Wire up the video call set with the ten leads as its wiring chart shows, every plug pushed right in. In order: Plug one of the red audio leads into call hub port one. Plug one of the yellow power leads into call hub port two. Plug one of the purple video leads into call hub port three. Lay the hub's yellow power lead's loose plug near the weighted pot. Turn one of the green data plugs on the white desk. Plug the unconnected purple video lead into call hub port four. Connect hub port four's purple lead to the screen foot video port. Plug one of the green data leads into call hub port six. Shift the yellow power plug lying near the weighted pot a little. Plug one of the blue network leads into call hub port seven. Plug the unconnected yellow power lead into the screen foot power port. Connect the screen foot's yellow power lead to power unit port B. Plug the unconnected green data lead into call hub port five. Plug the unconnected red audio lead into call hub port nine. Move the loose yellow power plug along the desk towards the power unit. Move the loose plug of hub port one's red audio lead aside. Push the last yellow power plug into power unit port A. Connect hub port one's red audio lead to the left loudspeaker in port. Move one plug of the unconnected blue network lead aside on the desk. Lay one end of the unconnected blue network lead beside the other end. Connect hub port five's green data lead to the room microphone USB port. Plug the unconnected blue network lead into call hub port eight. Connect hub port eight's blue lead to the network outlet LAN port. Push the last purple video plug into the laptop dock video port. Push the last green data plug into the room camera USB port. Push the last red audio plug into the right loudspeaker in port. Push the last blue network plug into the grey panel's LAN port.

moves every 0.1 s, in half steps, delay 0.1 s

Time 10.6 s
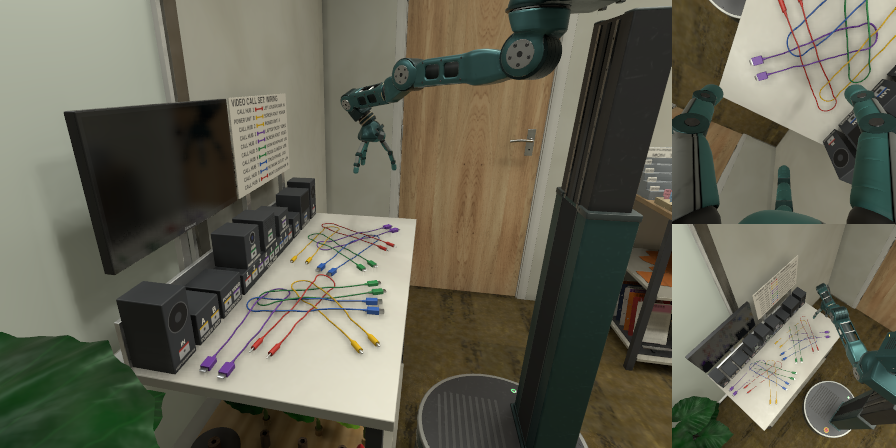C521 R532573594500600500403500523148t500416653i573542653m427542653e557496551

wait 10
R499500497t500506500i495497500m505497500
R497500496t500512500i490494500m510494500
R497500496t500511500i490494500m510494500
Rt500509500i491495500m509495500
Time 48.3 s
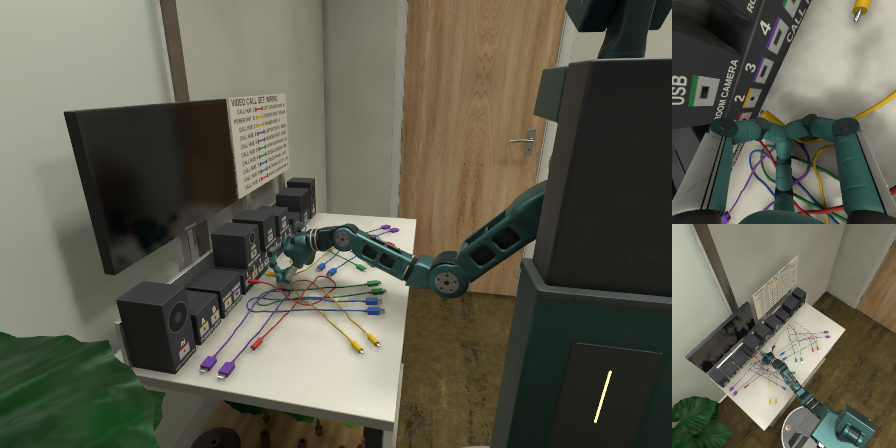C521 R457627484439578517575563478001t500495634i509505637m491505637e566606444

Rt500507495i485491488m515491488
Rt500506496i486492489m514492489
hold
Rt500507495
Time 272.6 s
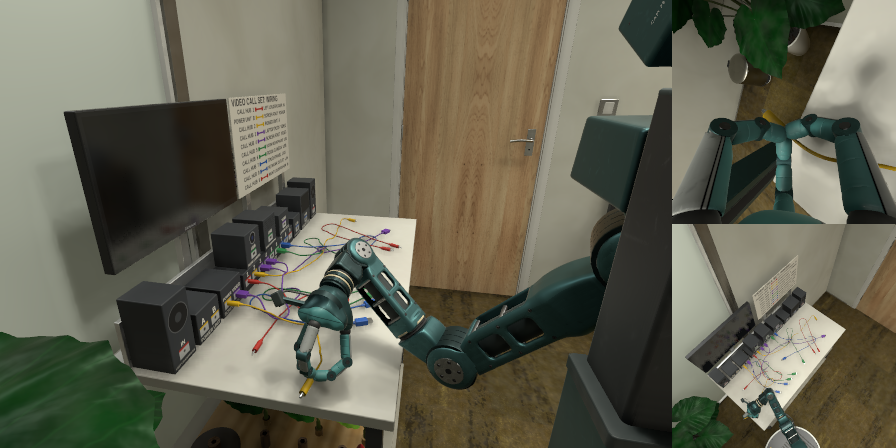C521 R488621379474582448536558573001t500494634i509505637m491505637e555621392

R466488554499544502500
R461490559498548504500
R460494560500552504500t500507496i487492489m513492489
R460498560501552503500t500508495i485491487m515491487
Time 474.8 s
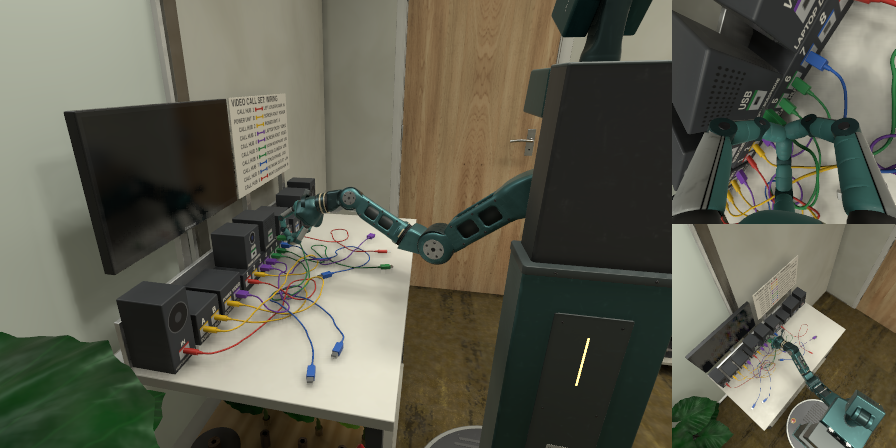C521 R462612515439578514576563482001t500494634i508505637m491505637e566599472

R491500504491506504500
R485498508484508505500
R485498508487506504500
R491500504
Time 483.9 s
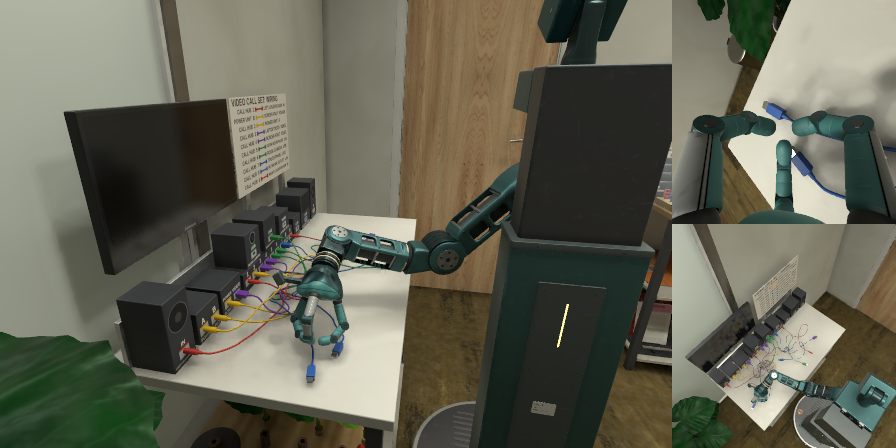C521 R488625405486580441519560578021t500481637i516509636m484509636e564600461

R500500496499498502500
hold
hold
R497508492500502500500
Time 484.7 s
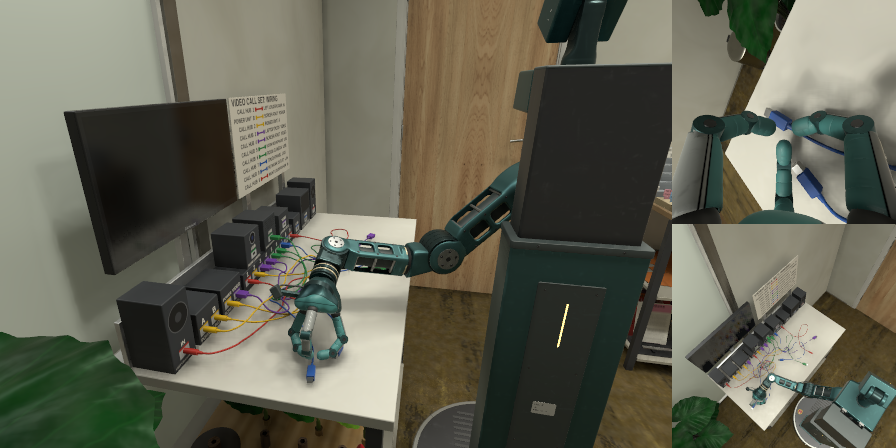C521 R487630400487580441519560578021t500481637i516509636m484509636e563598458

R497516496t500503500i498499500m502499500
R500510500t500505500i496498500m504498500
Rt500505500i496498500m504498500
R501504498t500504500i496498500m504498500
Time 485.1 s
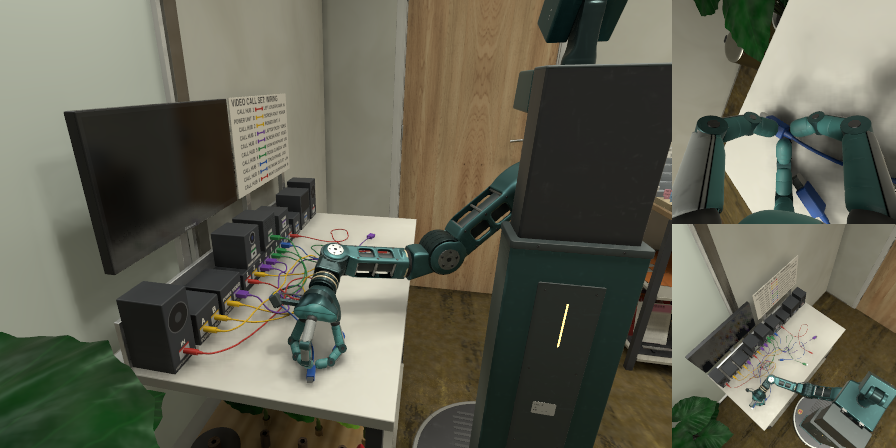C521 R487633399486580442519560578015t500484637i514508636m486508636e563598457

Rt500504500i496498500m504498500
R500502496t500504500i496498500m504498500
Rt500500499i499499499m501499499
R500504496t500503498i495497496m506497496
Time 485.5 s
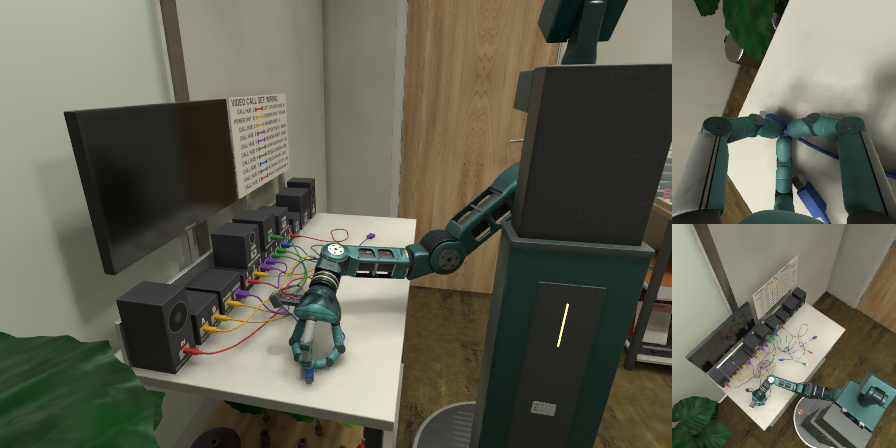C521 R487633398486580442519560578009t500488637i511507638m488507638e563598457

Rt500504498i494497496
Rt500504498i494496496m507496496
Rt500504498i493496495m507496496
Rt500504498m507496495
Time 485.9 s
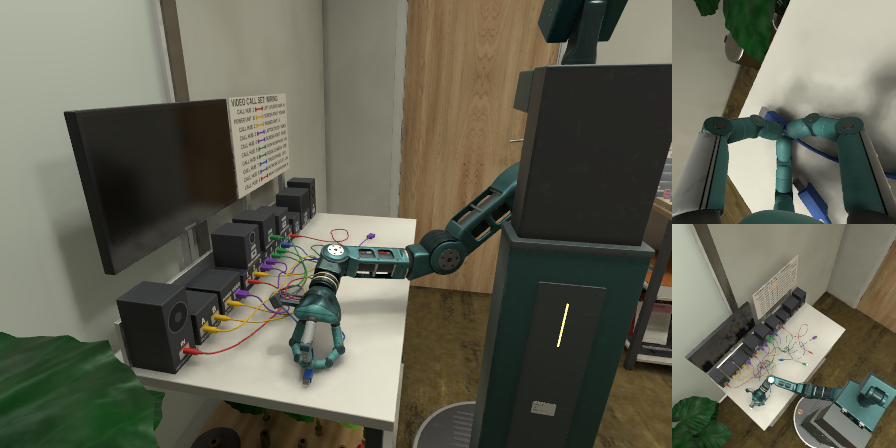C521 R487633398486580442519560578007t500489635i511506637m490506636e563598457

Ri492495494m507496495
Ri494496495m506497496
Rt500501500i498499499m501499499
Rt500499500i501500500m499501500
Rt500498500i502501500m498501500
Rt500497500m497502500
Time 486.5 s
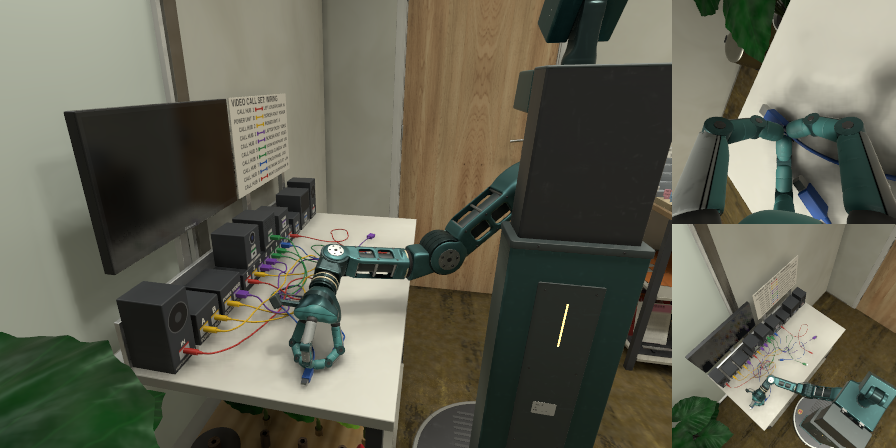C521 R487633398486580442519560578006t500490634i511506637m490506636e563598457

Rt500496501i503502501
Rt500496501i505503501m495503501
Ri506503501m495503501
Rt500499500i506503501m495503501
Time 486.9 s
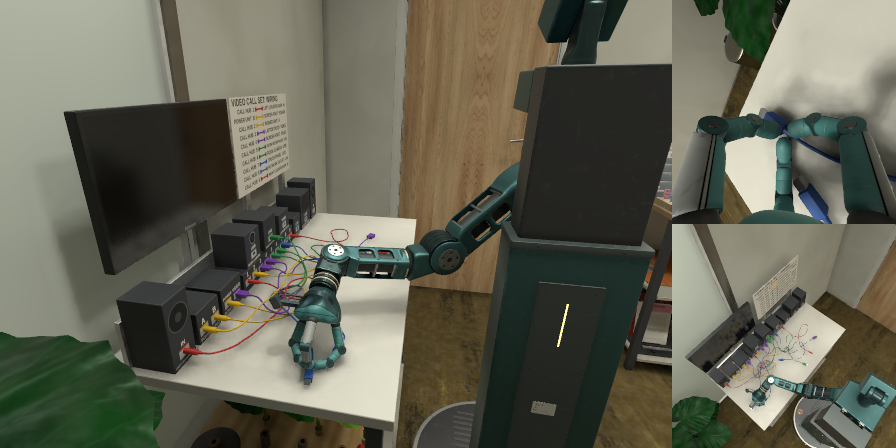C521 R487633398486580442519560578013t500485635i513507636m487507636e563598457

Ri505503501
hold
R501504503m498501502
Rt500501502i499500501m500500502
R501504503t500503502i496498500m503498501
R501504503t500503501m504498500
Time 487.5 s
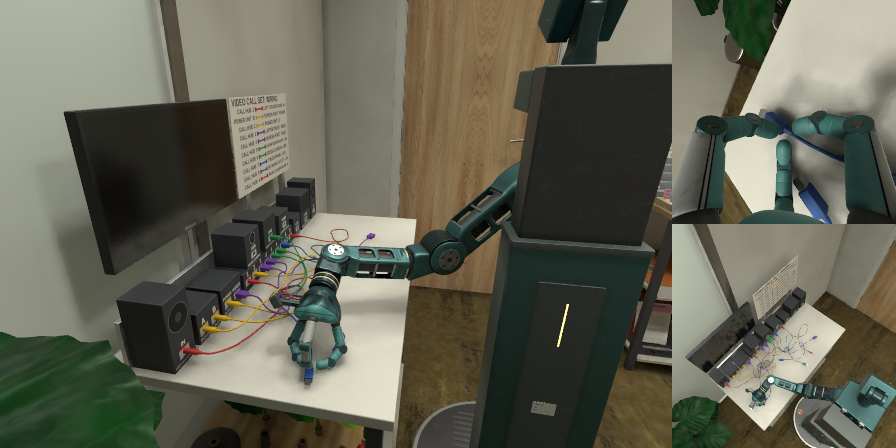C521 R487633398486580442519560578018t500485635i517510637m484509637e563598457

Rt500504500i495497499m505497499
Rt500502500i495497500m505497500
Rt500499500m504497500
Ri500500499m504497500
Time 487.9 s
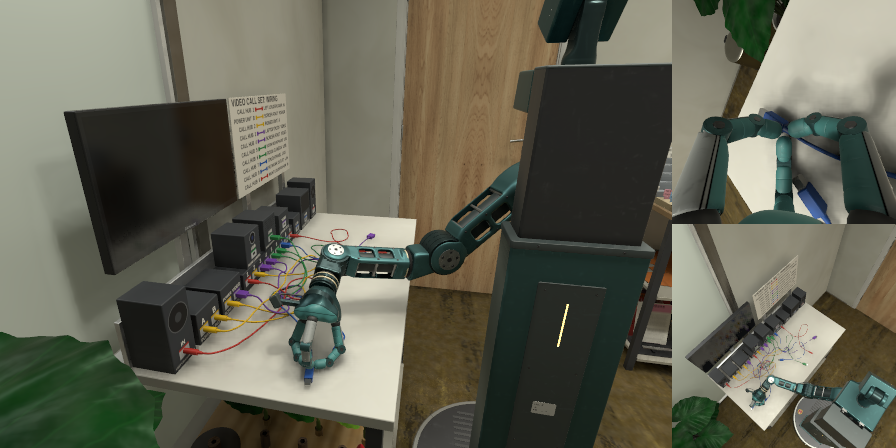C521 R487633398486580442519560578009t500488636i512507637m489506637e563598457

Rt500502498i496498496m504498497
Rt500504498i495497496m504498496
Rt500505498i494496496m504497496
Rm505497495
Rt500504498i493496495m506497495
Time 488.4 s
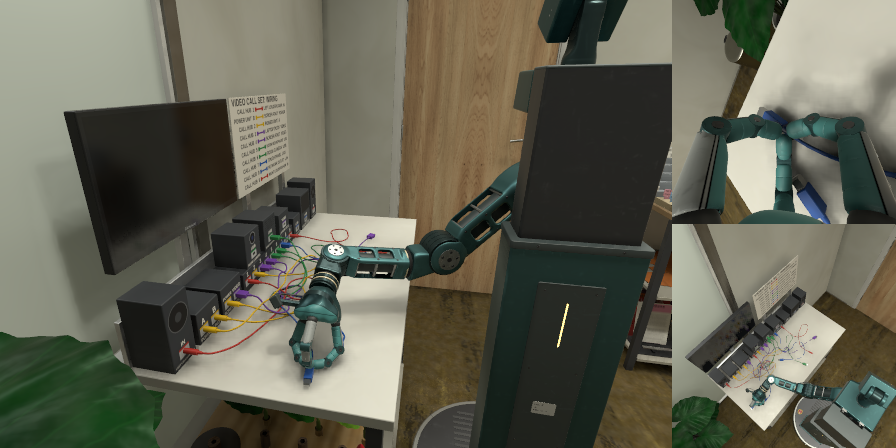C521 R487633398486580442519560578006t500489635i511506637m491505637e563598457

Rt500504498i492495494m507496494
hold
Rt500503499i492495494m508495494
Rt500503499i491495494m509495493
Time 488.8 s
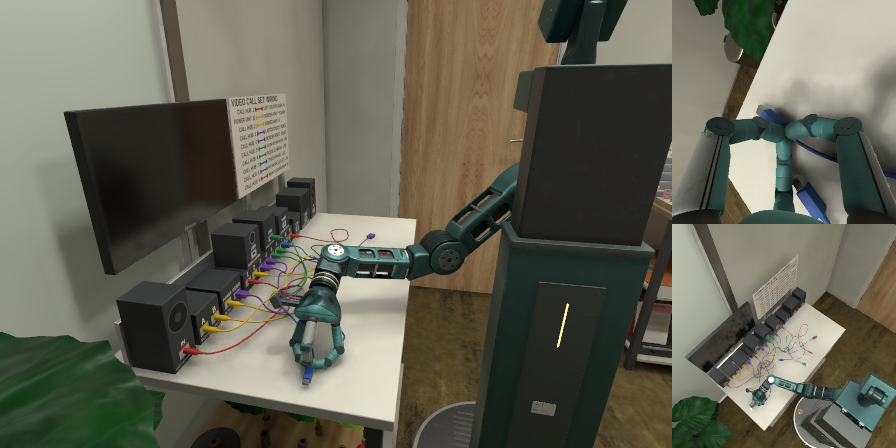C521 R487634398486580442519560578002t500492633i509505636m492505636e563598457

Rt500503499i490494493m510494493
R500500500t500504498i489494492m511494492
R500492500m512493491
R500482500t500505497i488493491m512493490
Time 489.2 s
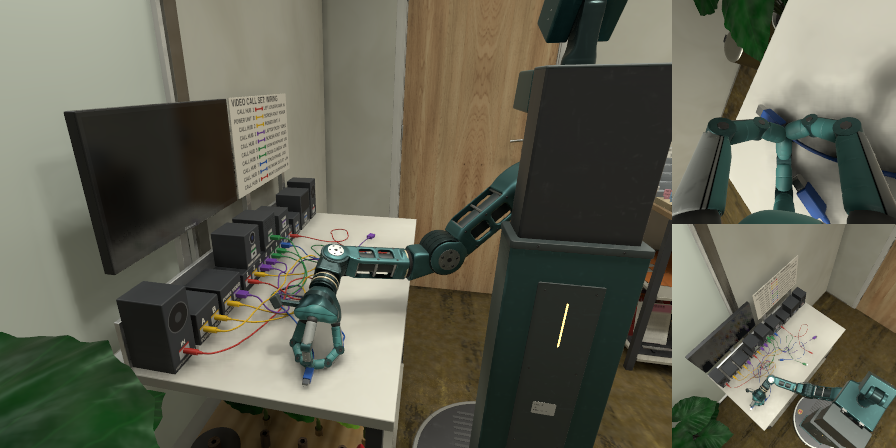C521 R487634398486580442519560578001t500493633i509505636m492505636e563598457

R501466503t500506497i487493490m513492489
R502456510498502499500t500506496i486492489m514492488
R505458530500506500500t500507495i486492488m515491487
R509468552500510500500i485491487
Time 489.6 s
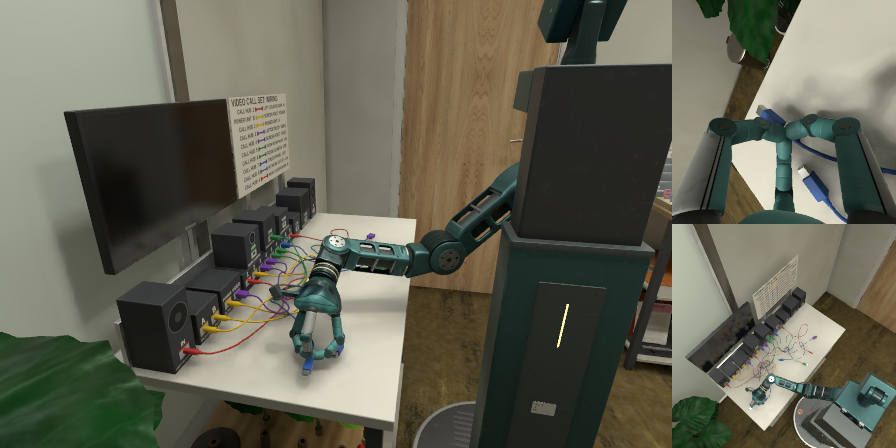C521 R487627399486580442519560578001t500494634i509505637m492505637e563598457

R514478574500514500500t500508495i484491487m516491486
R517484590500516500500t500508494i484491486m517490485
R517486594500518500500t500509494i483490485
R517488594500516500500m518490484
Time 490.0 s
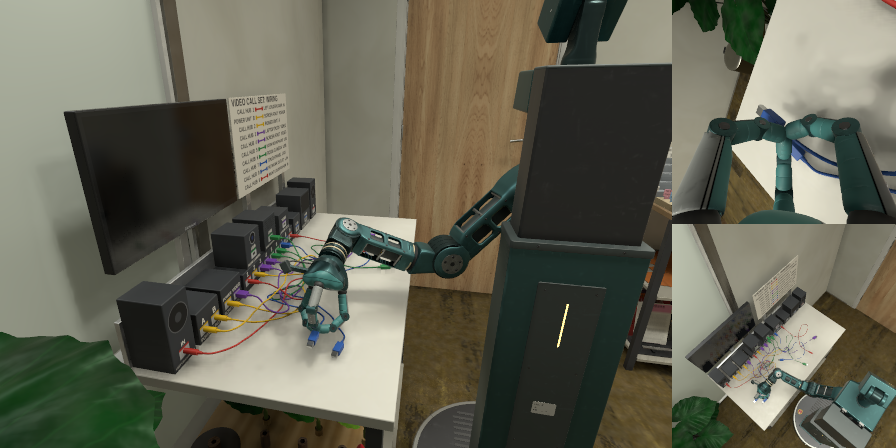C521 R490621415480580444527560575001t500494634i509505637m492505637e569604464

R516490591500516500500
R516488591500516500500
R516488591500518500500
R516488591501518498500
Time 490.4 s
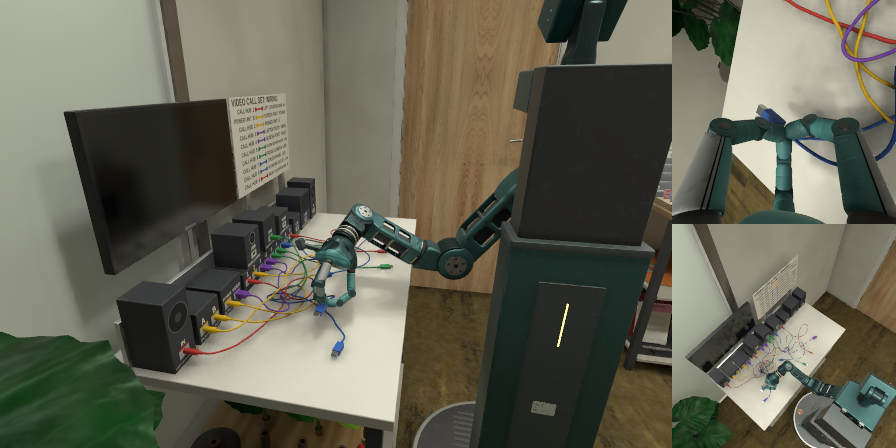C521 R493619435472580447536560571000t500494634i509505637m492505637e576610472

R514490592501518498500
R512490591500520500500
R508492590500524500500
R507494591501526498500
